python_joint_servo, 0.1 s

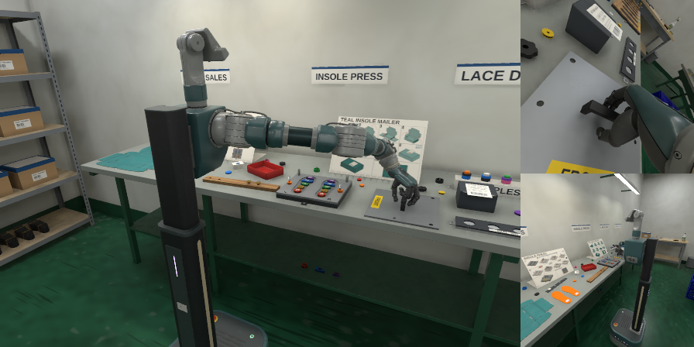R joints 74 74 -92 68 57 -77 99, 466 -642 30, -4 5 -100, -11 -99 -4, 36, tips 15 21 124, 24 72 125, 6 72 125, -10 40 66, -21 39 59. Torso joints 716. Base. Camera -795 -733 603, 81 47 -35, 49 -87 -4
arm.servo_j([1.284, 1.290, -1.610, 1.181, 0.992, -1.338, 1.731])
arm.gripper.move(0.036)
arm.move_thumb(0.015, 0.021, 0.124)
arm.move_index(0.024, 0.072, 0.125)
arm.move_middle(0.006, 0.072, 0.125)
arm.move_ring(-0.010, 0.040, 0.066)
arm.move_little(-0.021, 0.039, 0.059)
torso.move(0.716)
base.move(0.000, 0.000, 0.000)

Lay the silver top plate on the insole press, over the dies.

arm.gripper.move(0.026)
arm.move_thumb(0.015, 0.026, 0.124)
arm.move_index(0.024, 0.068, 0.125)
arm.move_middle(0.006, 0.067, 0.125)
arm.move_ring(-0.010, 0.041, 0.066)
arm.move_little(-0.021, 0.040, 0.058)
